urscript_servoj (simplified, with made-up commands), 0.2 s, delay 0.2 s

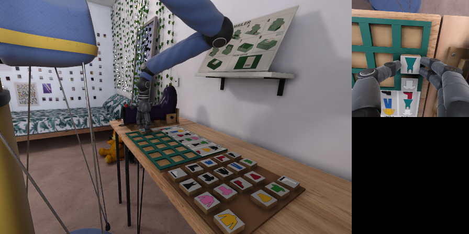R joints 73 9 -114 109 -70 -25 110, 483 92 781, 1 0 -100, 18 98 0, 44, tips 0 -34 176, 15 33 178, -15 33 178. Torso joints 851. Camera -17 -719 1083, 66 71 -23, 74 -68 4
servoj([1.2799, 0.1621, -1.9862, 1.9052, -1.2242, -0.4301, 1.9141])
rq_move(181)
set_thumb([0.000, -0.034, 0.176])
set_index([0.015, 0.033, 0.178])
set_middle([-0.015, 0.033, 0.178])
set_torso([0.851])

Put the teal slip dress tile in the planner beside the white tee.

servoj([1.2744, 0.1635, -1.9870, 1.8988, -1.2198, -0.4328, 1.9146])
rq_move(205)
set_thumb([0.000, -0.029, 0.175])
set_index([0.015, 0.028, 0.176])
set_middle([-0.015, 0.028, 0.177])
